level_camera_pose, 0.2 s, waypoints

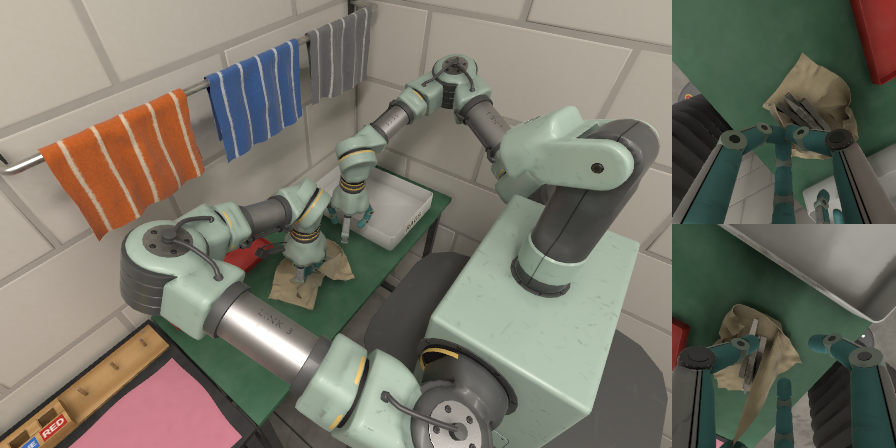R 9 687 654, -9 99 6, 78 10 -62, 61, tips 0 -39 146, 33 19 147, -33 20 147. L -93 676 503, -11 99 8, -77 -13 62, 0, tips 0 9 143, 5 -3 142, -5 -4 142. Base. Camera 1625, -2 72 70, 100 3 0
R502672414491599506578510438061t500500500i500500500m500500500 L477669376489599508423487562000t500500500i500500500m500500500 B500500500

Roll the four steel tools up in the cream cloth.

R502673413493600505578508438064t500499500i501501500m499501500 L477669376489599508423487562027t500477484i473516475m526516475
